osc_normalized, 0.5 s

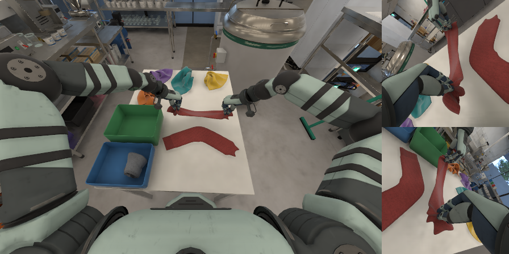R 531 -175 933, 0 0 -100, 55 83 0, 0, tips 11 33 105, 19 42 105, 3 43 106, -10 38 102. L 561 72 931, -1 0 -100, -46 89 1, 0, tips 12 -34 105, 18 -45 106, 1 -42 105, -11 -38 102. Base. Head 0 56. Camera 126 -1 1411, 56 0 -83, 0 -100 0

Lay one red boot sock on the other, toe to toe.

[-0.323, 0.012, -0.032, 0.000, 0.002, 0.020, 1.00, 0.000, 0.000, 0.000, 0.000, 0.000, 0.000, 0.000, 0.000, 0.000, 0.000, 0.000, 0.000, -0.315, 0.021, -0.033, 0.000, -0.009, -0.020, 1.00, -0.003, -0.006, 0.005, 0.000, 0.000, 0.000, 0.000, 0.000, 0.000, 0.000, 0.000, 0.000, 0.000, 0.000, 0.000, 0.000, 0.000]
